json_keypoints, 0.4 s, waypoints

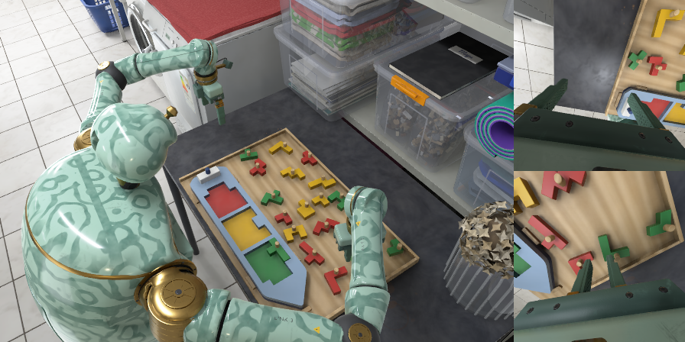R 568 -235 80, -1 1 -100, 93 -36 -1, 26. L 494 383 171, 0 0 -100, -1 -100 0, 110. Base. Camera 131 -607 1014, 30 60 -74, 85 -52 -7
{"right": {"points": [569.0, -236.1, 199.9, 546.6, -226.9, 80.1, 589.9, -243.4, 79.7]}, "left": {"points": [494.1, 383.1, 290.5, 493.6, 317.6, 170.8, 494.3, 447.6, 170.2]}, "base": [0.0, 0.0, 0.000]}

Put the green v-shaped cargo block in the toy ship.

{"right": {"points": [594.8, -263.8, 176.2, 574.1, -253.2, 56.3, 614.7, -273.4, 56.1]}, "left": {"points": [494.4, 383.4, 289.9, 493.9, 317.9, 170.2, 494.6, 447.9, 169.6]}, "base": [0.0, 0.2, 0.000]}
